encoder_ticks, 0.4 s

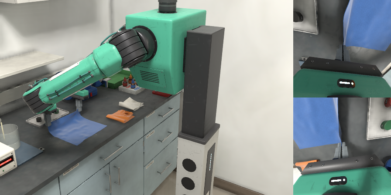R joints 79 12 -121 66 97 -52 -36, 646 -53 57, -1 9 -100, 100 0 -1, 2. L joints 56 27 -76 71 62 -78 -46, 651 173 62, 0 0 -100, -100 0 0, 2. Torso joints 800. Base. Camera -547 1127 832, 48 -78 -39, -85 -53 1
2948,2182,673,2799,3152,1462,1638,2,2683,2350,1181,2861,2753,1160,1524,2,800,0,0,2048

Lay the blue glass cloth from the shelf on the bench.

2963,2192,673,2831,3144,1458,1658,0,2686,2363,1183,2891,2754,1147,1537,0,800,0,0,2048
